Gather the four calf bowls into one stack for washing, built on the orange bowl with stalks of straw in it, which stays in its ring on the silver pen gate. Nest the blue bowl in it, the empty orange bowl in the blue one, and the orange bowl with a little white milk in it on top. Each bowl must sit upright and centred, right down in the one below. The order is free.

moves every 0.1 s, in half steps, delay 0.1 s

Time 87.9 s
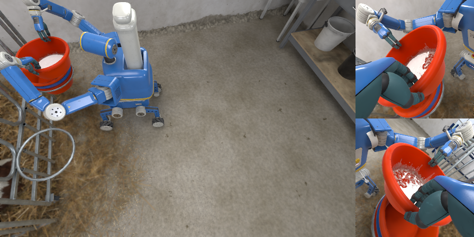C563 R286722509503600499511499401016t516531624i522561625m504564624e311733579 L295722434503600501512501401016t515466624i520434625m504435625e334732371

hold
hold
hold
hold
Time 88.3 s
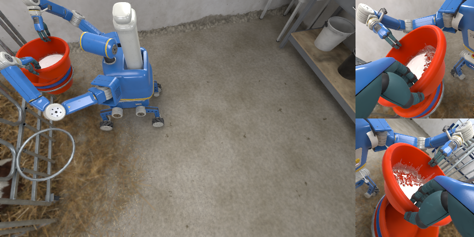C563 R286722509503600499511499401016t516531624i522561625m504564624e311733579 L295722434503600501512501401016t515466624i520434625m504435625e334732371

hold
hold
hold
hold
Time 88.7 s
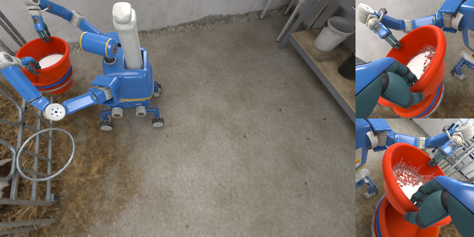C563 R286722509503600499511499401016t516531624i522561625m504564624e311733579 L295722434503600501512501401016t515466624i520434625m504435625e334732371

hold
hold
hold
hold
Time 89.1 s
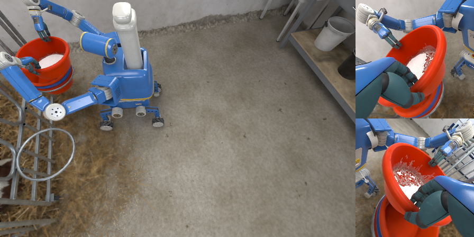C563 R286722509503600499511499401016t516531624i522561625m504564624e311733579 L295722434503600501512501401016t515466624i520434625m504435625e334732371

hold
R486494503502498501500 L492496505499498502500
R467494509502496501500 L477496511499496502500
R441496515501492503500e488490474 L460496517500494500500
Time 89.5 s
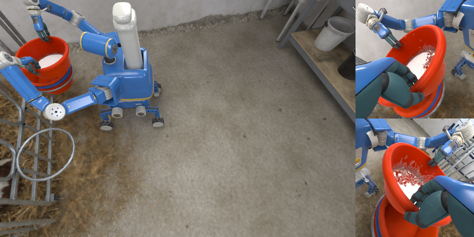C563 R285722510503600500511500401016t516531624i522561625m504564624e311733579 L294722435502600501513501401016t515466624i520435625m504435625e334732372

R426498518499490502500e489480471 L450498522500490500500
R415504518501490503500e488478464 L444506525499490502500
R415516518501490503500e488478464 L443518524499490504500t502474488i500518494
R424540517501490503500t500525490i498481492m501491497e488496474 L448542522499490502500
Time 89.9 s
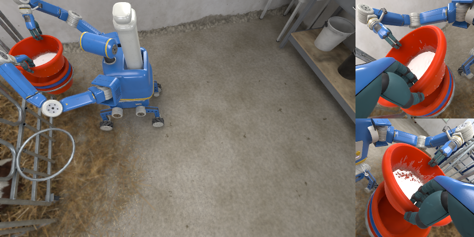C563 R270723513502600500518500402016t516531624i522561625m504564624e308730573 L283723439502600502519501402016t515466624i520435625m504436625e330731376

R441560515501492503500 L460564517499492502500
R462578510 L477582511
R482586504 L490588505499498502500
R497582503 L497582501
